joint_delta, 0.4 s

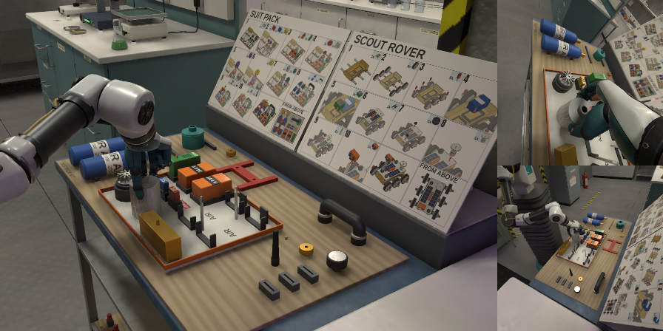R joints 1 38 109 53 -71 -21, 432 -337 65, -1 -1 -100, 84 54 -1, 52, tips 15 14 124, 25 80 125, 7 81 125, -10 40 63, -21 39 57. Torso joints 445. Base. Camera -200 -1060 535, 73 54 -42, 59 -81 0

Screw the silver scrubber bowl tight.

R480324548059449926485t501518498i499490499m500488498r500500495l500501496 B500500500
